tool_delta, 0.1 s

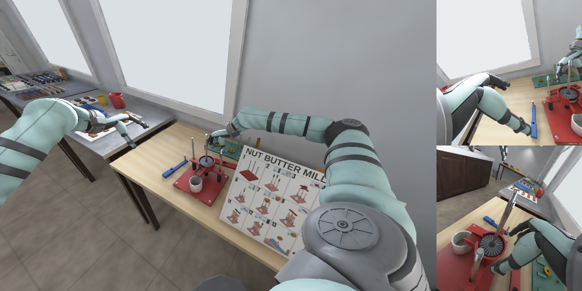R 1 419 475, -20 93 -31, -84 0 54, 46, tips 13 0 105, 13 79 105, 5 37 62. L -256 304 412, 49 86 12, -5 17 -98, 81, tips 13 9 103, 20 -87 105, 5 -88 106. Base. Head -34 34. Camera 1412, 3 63 78, 100 -5 0

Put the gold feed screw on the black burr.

R495498497499499502499t499500500i500500500m500500500 L500500500t500501500i500498500m500499500 B500500500
